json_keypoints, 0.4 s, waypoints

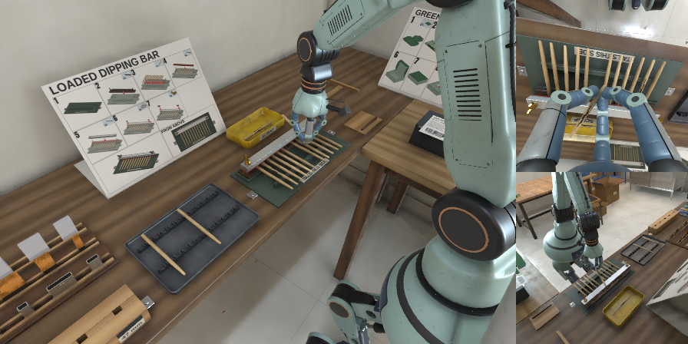R 367 -180 92, 0 -1 -100, 50 87 -1, 2, tips 0 -13 146, 6 4 145, -5 4 146. Base. Camera 85 504 634, 39 -62 -68, -84 -55 2
{"arm": {"points": [367.5, -179.4, 212.4, 362.0, -189.9, 92.5, 373.0, -170.6, 92.4], "thumb": [0.0, -13.3, 145.9], "index": [6.1, 3.8, 145.3], "middle": [-5.3, 4.4, 145.9]}, "base": [0.0, 0.0, 0.000]}

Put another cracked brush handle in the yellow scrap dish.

{"arm": {"points": [477.1, -184.6, 211.5, 468.9, -189.8, 91.5, 486.5, -180.3, 91.6], "thumb": [0.0, -2.7, 140.7], "index": [-5.7, -3.5, 137.5], "middle": [7.4, -3.7, 137.1]}, "base": [0.1, 0.0, 0.000]}
